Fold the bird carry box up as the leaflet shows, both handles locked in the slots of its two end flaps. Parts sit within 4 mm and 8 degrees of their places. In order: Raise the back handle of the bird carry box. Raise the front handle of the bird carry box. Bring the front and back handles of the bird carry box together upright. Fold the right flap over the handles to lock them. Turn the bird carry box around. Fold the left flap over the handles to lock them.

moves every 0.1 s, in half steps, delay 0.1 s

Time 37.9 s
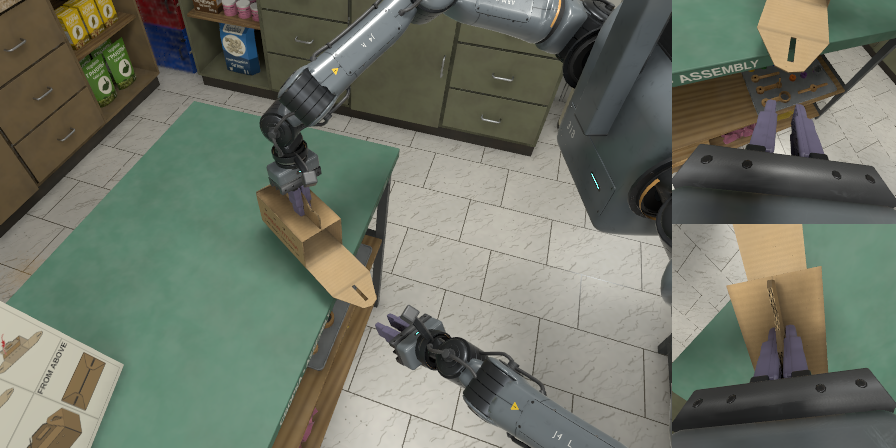C550 R481692419509599489421500438007e541597463 L522723368449557564578500562022e591644266

R500502500 L464508544
R500520500 L475500531
R500542500 L485494516
R501552498 L489472513
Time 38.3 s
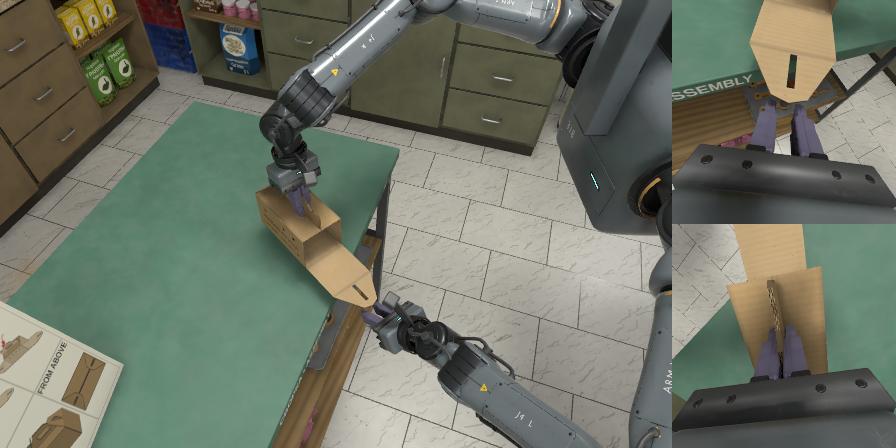C550 R481694419509599489421500438007e540598462 L515725377449557564578500562022e582649272

R501548498 L483446521503500503500
R500538500 L477436527505500504500
R499530502 L475436533507500505500
R499516502 L473438537510500508500
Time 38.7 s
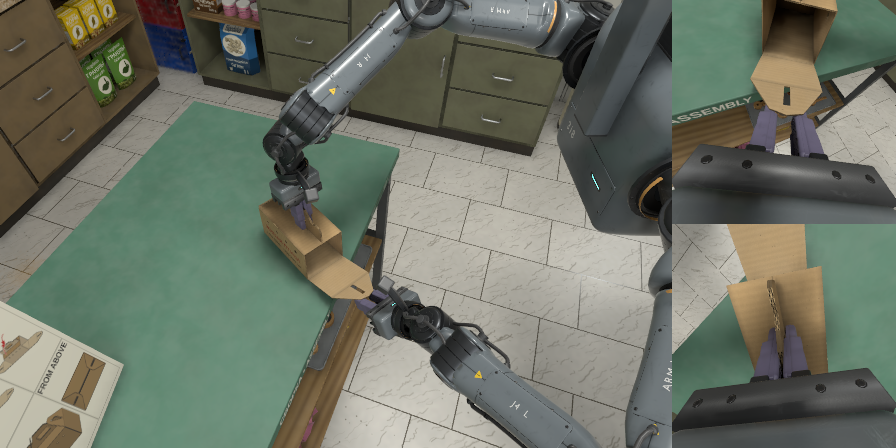C550 R481704419510599489421500438007e539604462 L512715381448555565578500562022e579647273

L468442539513500511500
L467448543515500512500
L463454546515500512500e471508521
L463464546515500512500
